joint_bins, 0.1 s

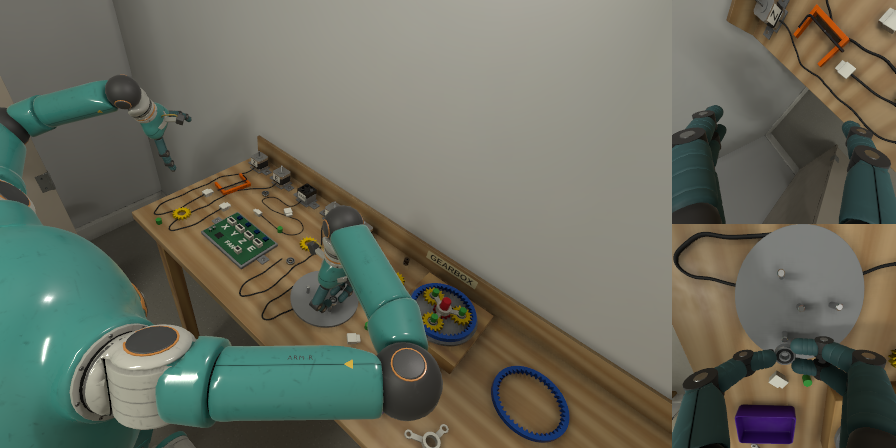R joints 98 83 -64 117 95 -88 63, 465 -258 49, 1 1 -100, 100 -9 1, 14, tips 0 -16 129, 12 14 130, -12 15 131. L joints 64 85 -13 121 -113 94 -104, 541 359 144, 53 14 -84, -71 -46 -53, 126, tips 0 75 145, 12 -74 147, -12 -74 147. Torso joints 364. Base. Camera 9 -541 782, 61 40 -68, 61 -79 9

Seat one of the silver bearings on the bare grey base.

128 128 128 128 128 128 128 0 128 128 128 128 128 128 128 128 128 128 128 128 128 128 128 128 255 128 128 128 128 128 128 128 128 128 128 128 128 128
